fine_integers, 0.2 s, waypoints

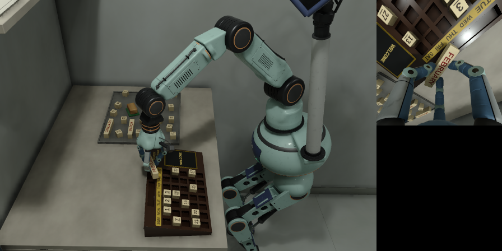R 487 257 99, 3 1 -100, 96 27 3, 32, tips 0 -17 149, 23 15 147, -23 15 148. Base. Camera 443 1186 960, -7 -80 -60, -100 7 2
48707,25721,9937,18926,24888,422,3165,0,-1672,14896,2321,1461,14677,-2312,1456,14765,0,0,0

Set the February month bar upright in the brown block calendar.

48436,31326,10059,21030,23248,499,1684,0,-732,14513,2388,995,14675,-2218,851,14648,-10,16,0
